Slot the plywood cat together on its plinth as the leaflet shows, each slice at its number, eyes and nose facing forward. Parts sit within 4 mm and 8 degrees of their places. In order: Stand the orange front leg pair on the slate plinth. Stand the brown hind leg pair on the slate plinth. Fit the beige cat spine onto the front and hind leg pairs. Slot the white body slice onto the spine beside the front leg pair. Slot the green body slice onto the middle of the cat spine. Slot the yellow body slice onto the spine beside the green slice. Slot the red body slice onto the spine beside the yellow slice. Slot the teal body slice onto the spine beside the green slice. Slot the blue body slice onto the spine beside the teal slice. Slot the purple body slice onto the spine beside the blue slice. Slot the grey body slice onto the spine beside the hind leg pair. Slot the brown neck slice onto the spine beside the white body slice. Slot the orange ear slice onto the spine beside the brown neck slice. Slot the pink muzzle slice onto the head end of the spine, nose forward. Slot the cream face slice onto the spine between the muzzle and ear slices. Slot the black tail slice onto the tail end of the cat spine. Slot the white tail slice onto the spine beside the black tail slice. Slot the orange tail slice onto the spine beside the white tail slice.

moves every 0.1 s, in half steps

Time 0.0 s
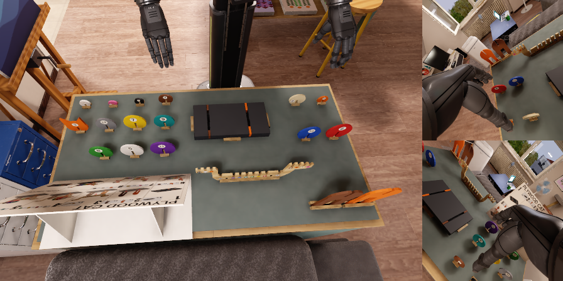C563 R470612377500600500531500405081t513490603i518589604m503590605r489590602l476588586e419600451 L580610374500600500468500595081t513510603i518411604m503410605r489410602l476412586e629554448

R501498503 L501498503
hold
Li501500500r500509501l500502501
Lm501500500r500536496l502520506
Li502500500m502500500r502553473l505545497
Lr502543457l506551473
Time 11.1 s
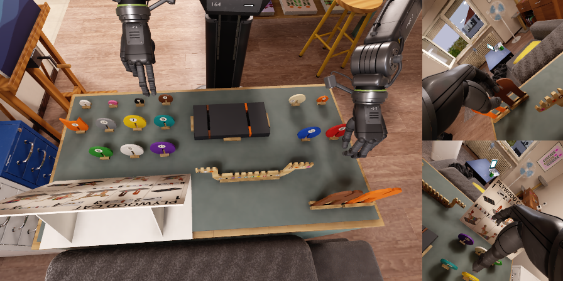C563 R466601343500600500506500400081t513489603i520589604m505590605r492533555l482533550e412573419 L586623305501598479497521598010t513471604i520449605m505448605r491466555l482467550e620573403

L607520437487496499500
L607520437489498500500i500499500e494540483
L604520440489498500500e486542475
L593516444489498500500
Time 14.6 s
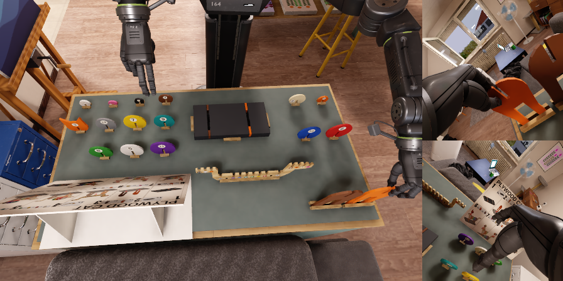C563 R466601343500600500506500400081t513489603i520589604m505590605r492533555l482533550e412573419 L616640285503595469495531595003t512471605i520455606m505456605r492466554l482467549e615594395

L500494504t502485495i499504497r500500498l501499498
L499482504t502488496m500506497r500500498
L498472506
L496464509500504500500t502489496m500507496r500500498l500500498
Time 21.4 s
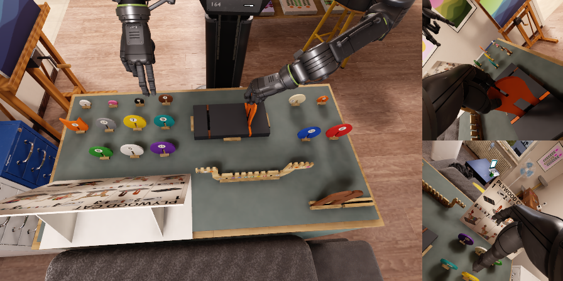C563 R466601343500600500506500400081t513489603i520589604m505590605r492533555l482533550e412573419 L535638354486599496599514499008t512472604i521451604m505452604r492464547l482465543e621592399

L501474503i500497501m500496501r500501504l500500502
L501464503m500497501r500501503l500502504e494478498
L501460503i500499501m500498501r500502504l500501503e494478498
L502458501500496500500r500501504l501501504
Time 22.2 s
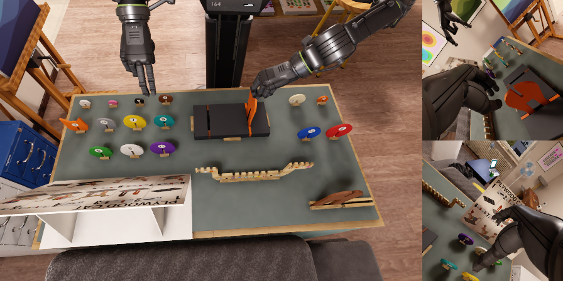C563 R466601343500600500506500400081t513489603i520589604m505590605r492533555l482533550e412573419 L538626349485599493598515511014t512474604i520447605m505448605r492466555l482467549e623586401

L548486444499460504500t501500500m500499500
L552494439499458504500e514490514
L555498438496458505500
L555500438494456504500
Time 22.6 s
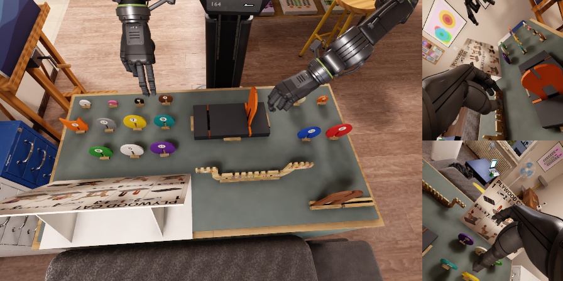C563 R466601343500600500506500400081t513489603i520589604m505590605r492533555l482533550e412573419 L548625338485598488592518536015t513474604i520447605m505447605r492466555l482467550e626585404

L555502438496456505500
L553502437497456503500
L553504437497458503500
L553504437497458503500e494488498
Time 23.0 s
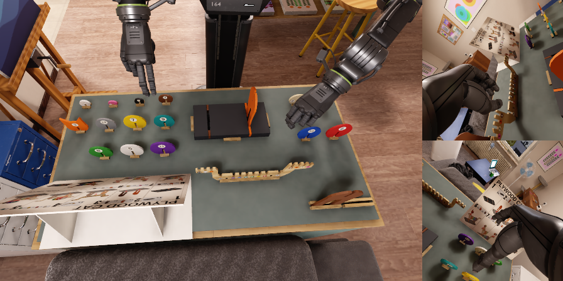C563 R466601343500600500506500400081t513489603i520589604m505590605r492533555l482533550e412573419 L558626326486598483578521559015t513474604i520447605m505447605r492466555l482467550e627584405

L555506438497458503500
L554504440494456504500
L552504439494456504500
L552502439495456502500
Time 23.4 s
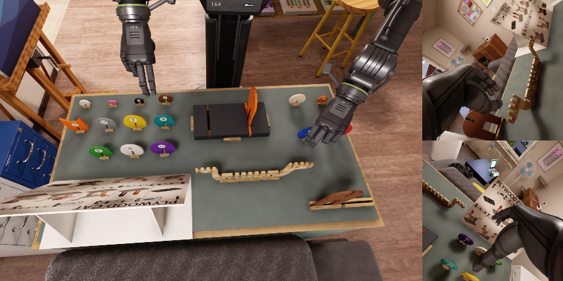C563 R466601343500600500506500400081t513489603i520589604m505590605r492533555l482533550e412573419 L568627314489597477559525577015t513474604i520447605m505447605r492466555l482467550e626582405

L553502437497456503500
L553504437497456503500
L553506437497458503500e467490476
L552504439497458503500
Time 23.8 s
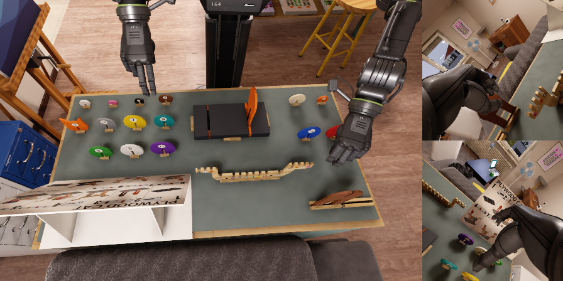C563 R466601343500600500506500400081t513489603i520589604m505590605r492533555l482533550e412573419 L578628302493596474536527589015t513474604i520447605m505447605r492466555l482467550e622581401

L550502438495456502500
L550502438495456502500
L550504438495458502500
L546504445497462503500
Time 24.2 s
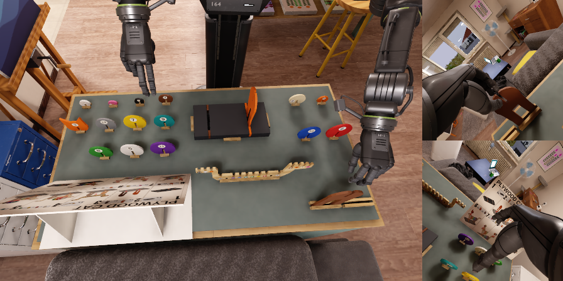C563 R466601343500600500506500400081t513489603i520589604m505590605r492533555l482533550e412573419 L586628292498596471514529595015t513474604i520447605m505447605r492466555l482467550e615581397

L540504453497466503500
L529502466497474501500
L520502478497482501500
L511500489498490499500
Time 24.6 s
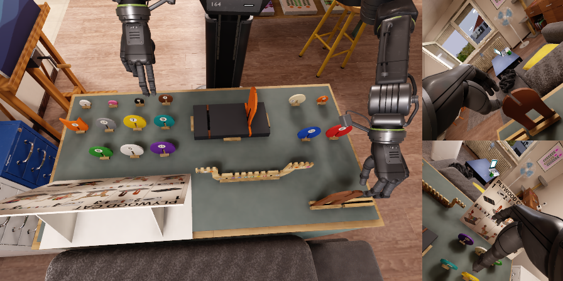C563 R466601343500600500506500400081t513489603i520589604m505590605r492533555l482533550e412573419 L593629284501595470496530595015t513474604i520447605m505447605r492466555l482467550e609583393

hold
hold
hold
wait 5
L496508505
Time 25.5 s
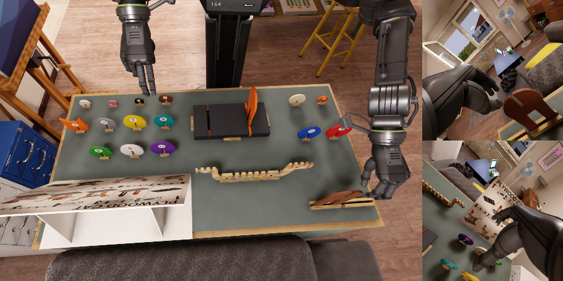C563 R466601343500600500506500400081t513489603i520589604m505590605r492533555l482533550e412573419 L593629283502595469495531595015t513474604i520447605m505447605r492466555l482467550e608584392

L495516507499498502500
L493526506
L493530506
L496534505
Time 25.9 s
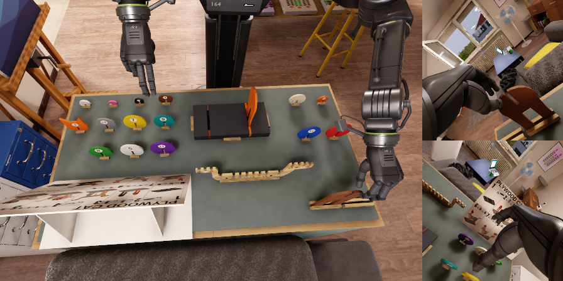C563 R466601343500600500506500400081t513489603i520589604m505590605r492533555l482533550e412573419 L592633284502595469494531595015t513474604i520447605m505447605r492466555l482467550e608585392

L498532506t500498500i500503500m500503500
L499528504t500496500i500505500m500505500
L499524504i500506500m500505500
L500518504t500497501i500506500m500505500
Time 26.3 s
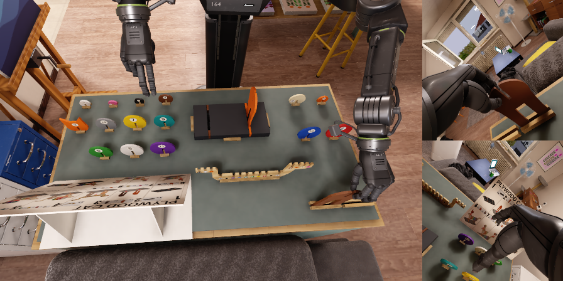C563 R466601343500600500506500400081t513489603i520589604m505590605r492533555l482533550e412573419 L591639284502595469494531595007t513471604i520451606m505451605r492466555l482467550e607588391

Lt500497501i500506500m500505500
L500502504t500496500i500506500m500505500
L500502504t500497499i500503499m500501499
Lt501492497i499504498m500502498r500500499l500500499
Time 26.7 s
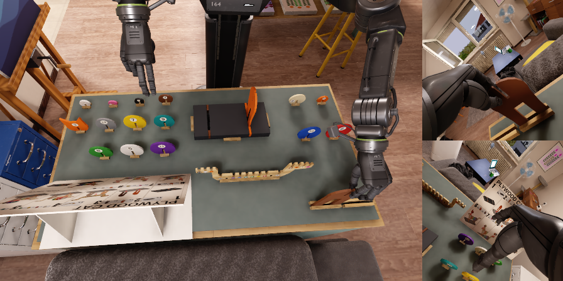C563 R466601343500600500506500400081t513489603i520589604m505590605r492533555l482533550e412573419 L591640284502595469494531595004t513472606i521455606m505455606r492466555l482467550e607588391

L499500502t501486495i498505497m500504497r500500497l500500498
L499498502t502483494i498505497l501500498
L499496502t502485495i499504498l501500498
L501484503i499504498r500500498l501500498
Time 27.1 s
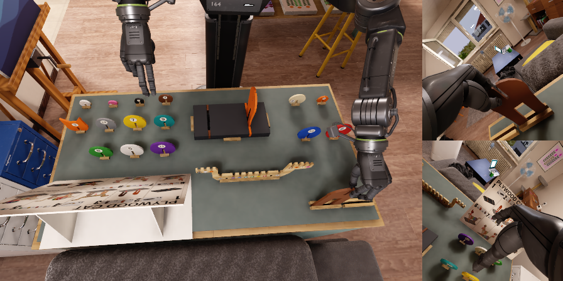C563 R466601343500600500506500400081t513489603i520589604m505590605r492533555l482533550e412573419 L591640284502595470494530595003t512472605i519456606m505456604r492466553l482467548e607588391

L501472503i499504498r500500498l500500498
L499460504498504499500
L494454509500508500500i500504498m500502499r500500498l500500498
L479444520500518500500
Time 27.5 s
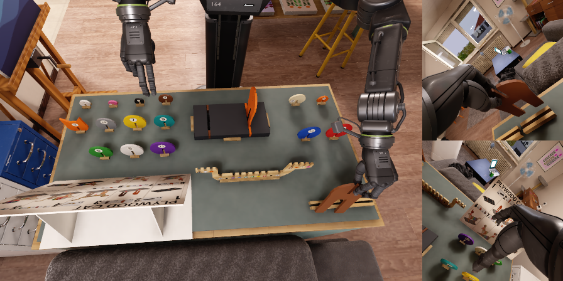C563 R466601343500600500506500400081t513489603i520589604m505590605r492533555l482533550e412573419 L591634284501595470496530595002t512471605i519457606m505456604r492467550l482467546e608586392

L464434531501526498500t503485495i500502498m500503499r500500498l500499498
L445428547501534498500
L432424557503538497500
L422426566503542497500t503486495i499502498m499505497r499499499l500499499
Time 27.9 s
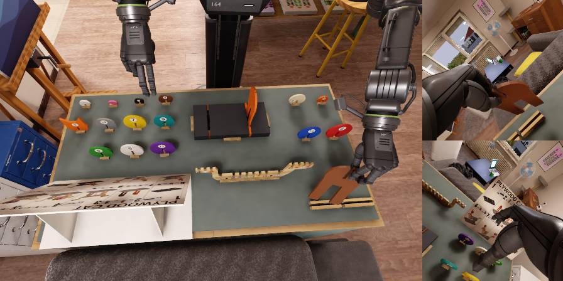C563 R466601343500600500506500400081t513489603i520589604m505590605r492533555l482533550e412573419 L582622291497596471514529595002t512471605i520458606m506455605r492467549l482466544e614580396

L417428568503544497500
L415432567505544498500e510474517
L414436569505544498500e503476510
L412444570505544498500i500502498m500504498r500499499e500482506
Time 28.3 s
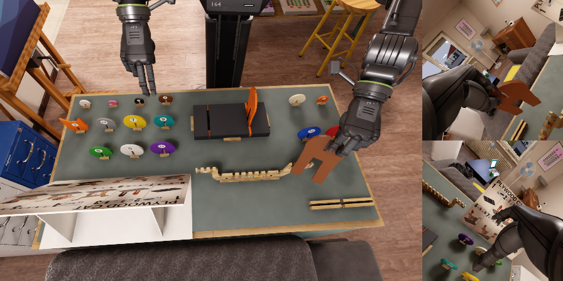C563 R466601343500600500506500400081t513489603i520589604m505590605r492533555l482533550e412573419 L567610302492596474539527588002t512471605i519458606m505456604r491466548l482465543e617575400

L408458573505544498500e497490501
L406484574505544498500e495502496
L404510574503544497500e492508493
L404528574503544499500e490516487
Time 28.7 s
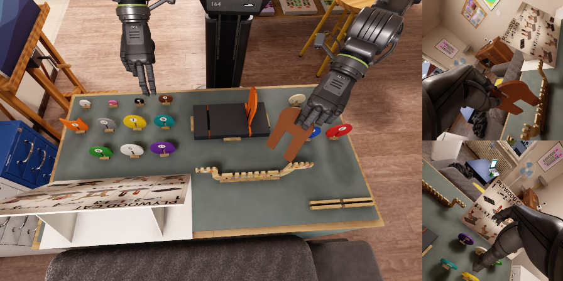C563 R466601343500600500506500400081t513489603i520589604m505590605r492533555l482533550e412573419 L550606315488597479562524575002t512471605i520458606m505456604r491465547l482465543e617574400

L404534574504544500500e485518483
L405538576505544498500e480522479
L405538576505544498500e473522476
L405538576505544498500e467524474
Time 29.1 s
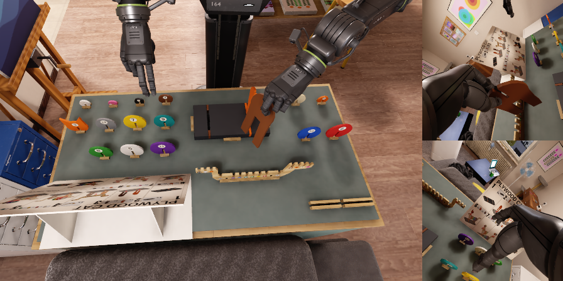C563 R466601343500600500506500400081t513489603i520589604m505590605r492533555l482533550e412573419 L533612328485598485580521556002t512471605i520458606m505456604r491465547l482465543e614576397

L404536574505544498500e462524472
L406538574505544498500e456526470
L407538573503544499500e452526470
L410542570503542499500
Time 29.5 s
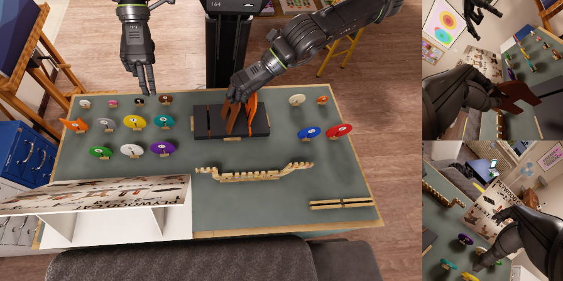C563 R466601343500600500506500400081t513489603i520589604m505590605r492533555l482533550e412573419 L516619341483598492593518532002t512471605i520458606m505456604r491465547l482465543e607580392

L416544566503540499500
L431546554503536499500
L451546543503530499500
L473542526503518499500
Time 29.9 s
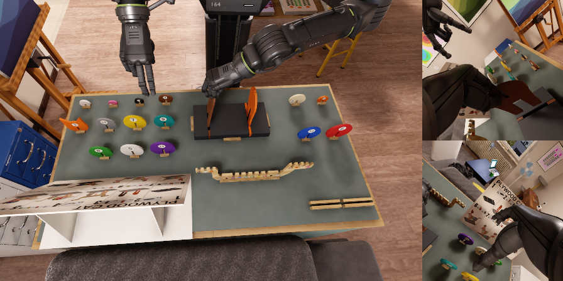C563 R466601343500600500506500400081t513489603i520589604m505590605r492533555l482533550e412573419 L502628351483599497598517510002t512471605i520458606m505456604r491465547l482465543e598586388

L490534513503510499500
L500520506
L501508503
Lt504485495i499502498r500499500
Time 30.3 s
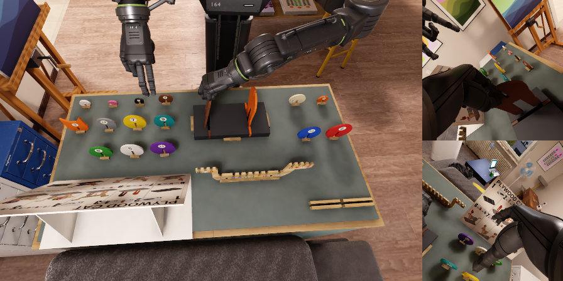C563 R466601343500600500506500400081t513489603i520589604m505590605r492533555l482533550e412573419 L500632353484599499598516506002t513471605i520458606m505456604r491465547l482465543e596590387

hold
hold
hold
L504498501
hold
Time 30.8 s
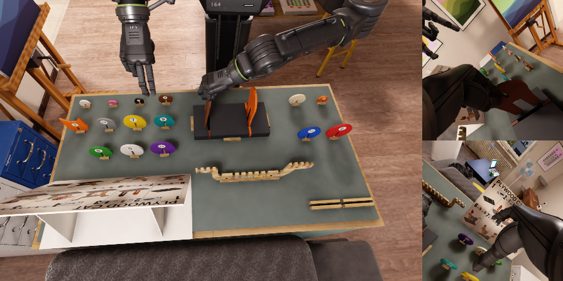C563 R466601343500600500506500400081t513489603i520589604m505590605r492533555l482533550e412573419 L500632353484599499598516506002t513471605i519457606m505456604r492464547l482465543e596590387

L504498501
L504498501
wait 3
L501498503499498497500
L498498499500496494500
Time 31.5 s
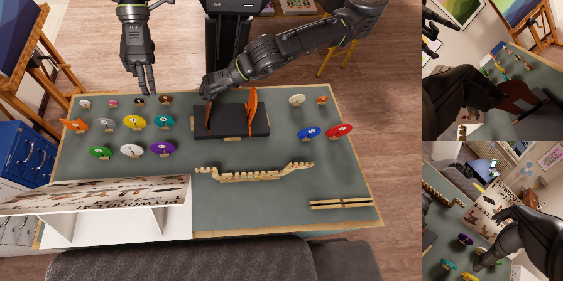C563 R466601343500600500506500400081t513489603i520589604m505590605r492533555l482533550e412573419 L501632352484599499599516507002t513471605i519457606m505456604r492464547l482465543e597590387

L496500499502494490500
L494500498501492487500
L494500498501492487500
L494500498501490487500i500502498e477472499
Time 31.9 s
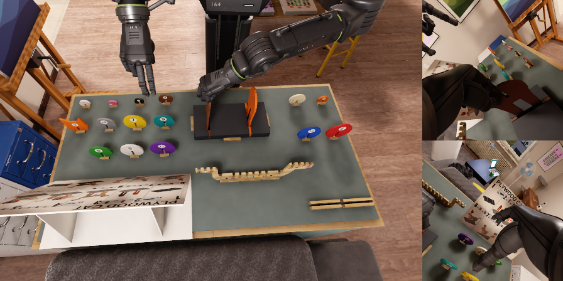C563 R466601343500600500506500400081t513489603i520589604m505590605r492533555l482533550e412573419 L500633352491600499599509511002t513471605i519457606m505456604r492464547l482465543e593587386

L498502499500492489500
L499504502500496494500
L501508503
L501510503
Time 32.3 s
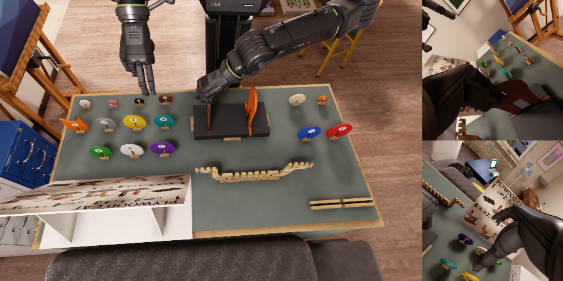C563 R466601343500600500506500400081t513489603i520589604m505590605r492533555l482533550e412573419 L499634351496600500599504514002t513471605i520457606m505456604r492464547l482465543e591584386

L501510503
L501510503
L503510503
L503510503
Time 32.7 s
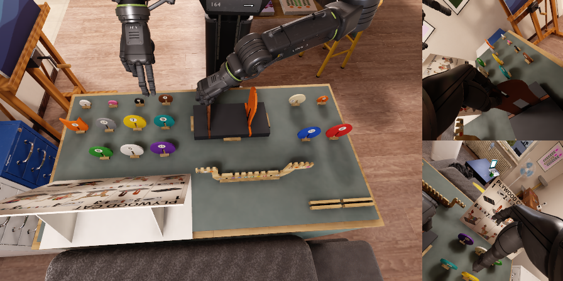C563 R466601343500600500506500400081t513489603i520589604m505590605r492533555l482533550e412573419 L499636351496600500599504514002t513471605i520457606m505456604r492464547l482465543e590585386

L504510501
L502510501
L501508503
hold
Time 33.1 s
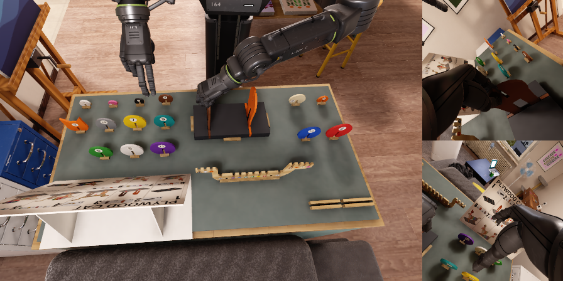C563 R466601343500600500506500400081t513489603i520589604m505590605r492533555l482533550e412573419 L499638351496600500599504514002t513471605i520457606m505456604r492464547l482465543e590586386

hold
hold
Rt500503501i500497501m500497500 Lt502489497i500499500m499503499
Rt500506502i500495502 L504496501t501496499i500501500m500501500
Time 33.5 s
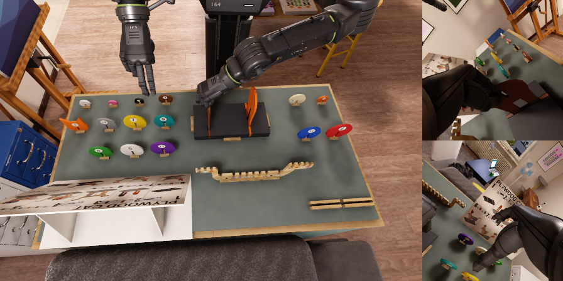C563 R466601343500600500506500400081t513490603i520588605m505589605r492533555l482533550e412573419 L499638351496600500599504514002t513471605i520457606m505456604r492464547l482465543e590586386

Rt500522504i499487503m500489501r500501498l500500498 L502498501t500501500i500499500m500499500
Rt500503501i500498500m500498500r500501500l500501500 Lt500501500
Rt500496499i500503499r500500501l500500501 Lt500502500i500498501m500498500
Rl500500501 L503496503t500502500i500496501m500497500
